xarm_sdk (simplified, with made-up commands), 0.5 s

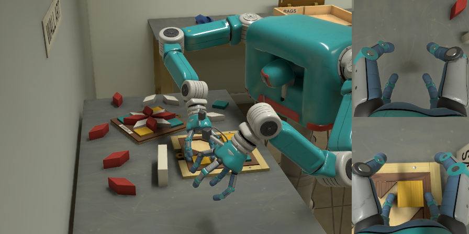R 456 61 52, 21 60 -77, 47 -75 -46, 97, tips 0 -58 123, 59 0 123, 0 52 124, -55 0 123. L 597 312 136, 58 -27 -77, 20 -87 46, 75, tips 0 45 123, 44 0 123, 0 -44 123, -44 0 123. Base. Camera 1099 1134 759, -42 -81 -42, -88 47 -2
right.set_servo_cartesian([456.3, 60.9, 52.1, -149.1, -26.3, 16.9])
right.set_gripper_position(653)
right.move_thumb(0.0, -58.4, 123.1)
right.move_index(59.2, 0.0, 123.0)
right.move_middle(0.0, 51.9, 123.8)
right.move_ring(-55.0, 0.0, 123.1)
left.set_servo_cartesian([596.8, 312.0, 135.9, 149.3, -26.7, 28.1])
left.set_gripper_position(509)
left.move_thumb(0.0, 44.8, 123.4)
left.move_index(44.0, 0.0, 122.9)
left.move_middle(0.0, -44.1, 122.9)
left.move_ring(-44.0, 0.0, 122.9)
base.move(0.0, 0.0, 0.0)

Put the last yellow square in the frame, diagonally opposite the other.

right.set_servo_cartesian([456.6, 59.5, 55.0, -149.1, -26.2, 16.8])
right.set_gripper_position(722)
right.move_thumb(0.0, -57.3, 123.0)
right.move_index(57.6, 0.0, 123.0)
right.move_middle(0.0, 63.8, 122.2)
right.move_ring(-56.7, 0.0, 122.9)
left.set_servo_cartesian([597.1, 311.9, 135.8, 149.3, -26.7, 28.1])
left.set_gripper_position(513)
left.move_thumb(0.0, 44.7, 123.4)
left.move_index(44.4, 0.0, 122.9)
left.move_middle(0.0, -44.4, 122.9)
left.move_ring(-44.4, 0.0, 122.9)
